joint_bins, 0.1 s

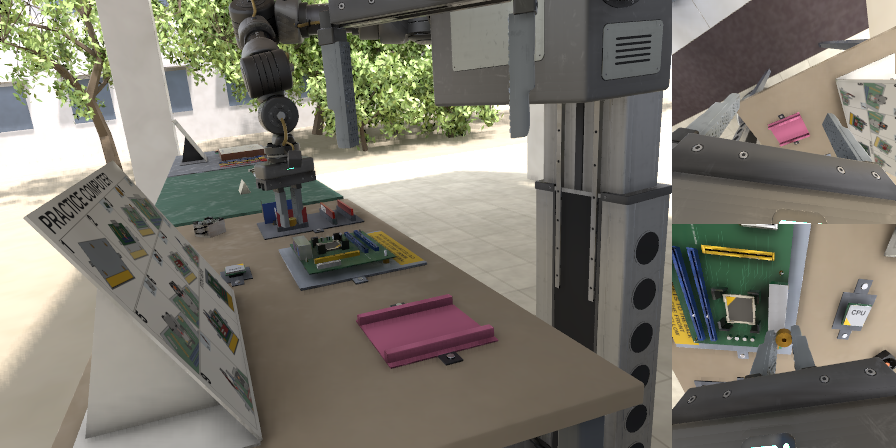R joints 98 35 -124 120 -61 -8 -110, 433 -257 92, 0 -1 -100, 98 18 0, 20. L joints 127 44 -126 103 -75 23 7, 510 370 304, 0 0 -100, 69 -73 0, 110. Torso joints 778. Base. Camera 704 664 334, -36 -90 -26, -91 40 -11

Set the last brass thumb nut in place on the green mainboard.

128 118 129 140 127 122 113 0 129 128 128 128 127 129 127 255 125 128 128 128
